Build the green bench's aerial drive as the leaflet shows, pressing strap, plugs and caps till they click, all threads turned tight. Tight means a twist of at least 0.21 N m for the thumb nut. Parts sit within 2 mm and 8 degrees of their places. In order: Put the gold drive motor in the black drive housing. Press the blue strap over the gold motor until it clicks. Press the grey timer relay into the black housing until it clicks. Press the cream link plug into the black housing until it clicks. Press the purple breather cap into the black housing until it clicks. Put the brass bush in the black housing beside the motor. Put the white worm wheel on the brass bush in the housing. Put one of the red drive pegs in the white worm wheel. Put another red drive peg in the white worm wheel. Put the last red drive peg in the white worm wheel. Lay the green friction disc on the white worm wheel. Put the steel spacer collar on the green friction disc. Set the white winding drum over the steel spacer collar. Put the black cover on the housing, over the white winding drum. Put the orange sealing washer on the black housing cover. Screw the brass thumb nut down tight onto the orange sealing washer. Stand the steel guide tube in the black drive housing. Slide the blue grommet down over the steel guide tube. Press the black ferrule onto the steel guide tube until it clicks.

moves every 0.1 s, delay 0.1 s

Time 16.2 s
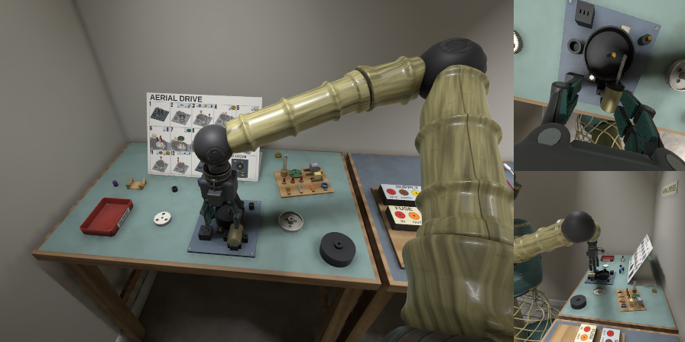C540 R473633363500600500599500485077e590542373 E472539

R456505537500510500500e456500513
R464505546500510500500e466504510
R475506553501510501500e477507507
R487506558501510501500e488508505
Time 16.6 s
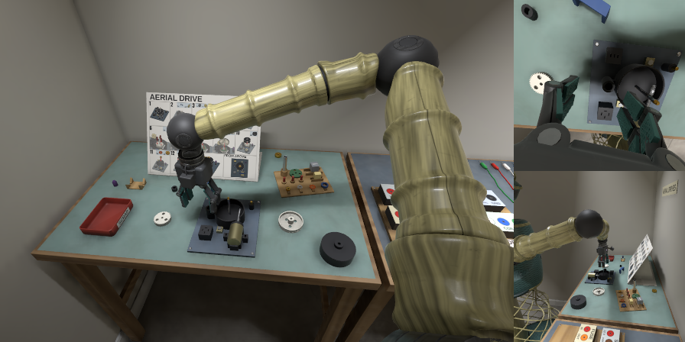C540 R456635380501600500596499470076e572542378 E472539

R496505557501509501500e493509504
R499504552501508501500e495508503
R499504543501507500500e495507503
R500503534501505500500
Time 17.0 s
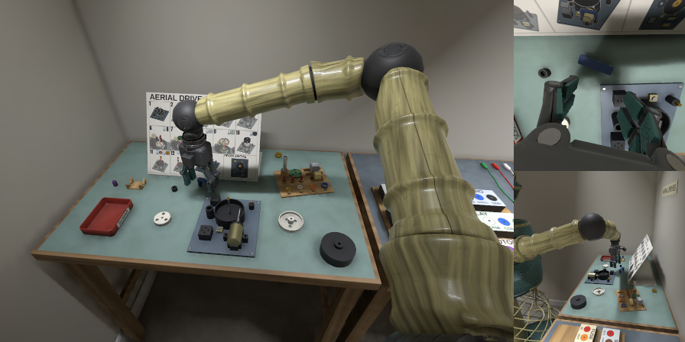C540 R453637403500600499591500458076e567546380 E472539

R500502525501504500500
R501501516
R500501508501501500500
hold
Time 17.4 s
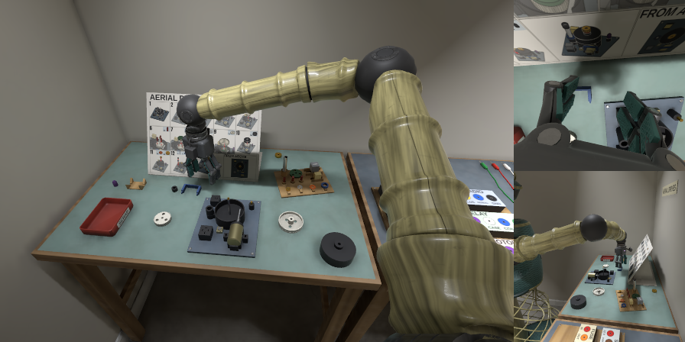C540 R453638413500600500589500454076e565547381 E472539

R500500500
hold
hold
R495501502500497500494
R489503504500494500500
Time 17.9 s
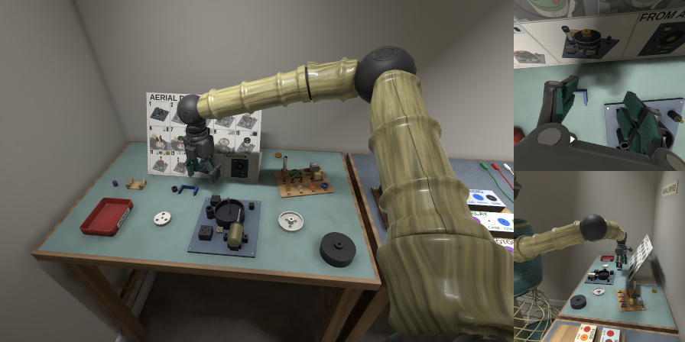C540 R453638413500600500589500454076e565547381 E472539

R480506507500489500500
R475508509500485500500e475510505
R475508509500484500500e476512505
R479507507500487500500e479511504
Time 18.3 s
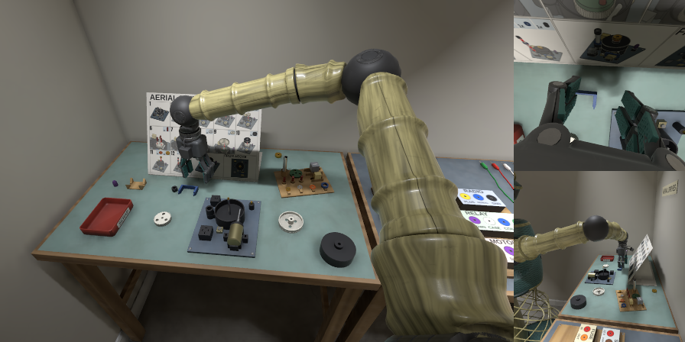C540 R446640416500600500595500468070e557550383 E472539

R486504505501491501500
R492503503501495501500
R496500501
hold
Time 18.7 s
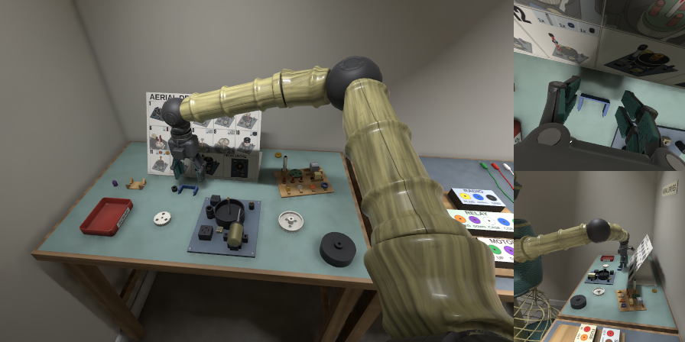C540 R440643419500600500598500482070e550553384 E473539

R500499500500500500500
R500499500
R500500500
R500506499
R500512499500499500500
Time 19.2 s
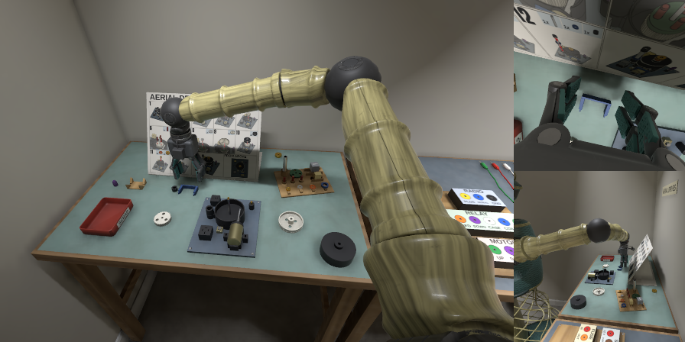C540 R439643419500600500598500482070e550553384 E472539

R500517499
R500519499
R500515499
R500510499
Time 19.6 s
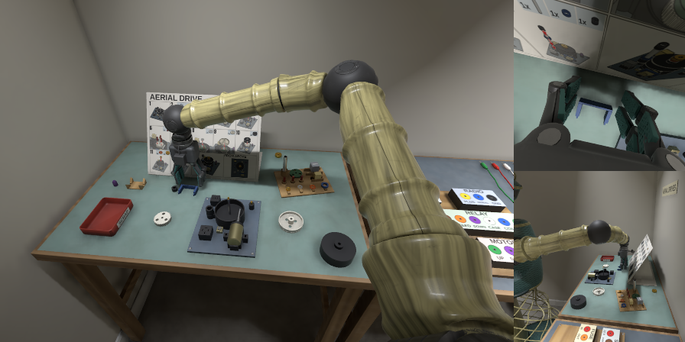C540 R439649418500600500599500483070e549555384 E472539

Re500505501
hold
hold
R500500500500500500480
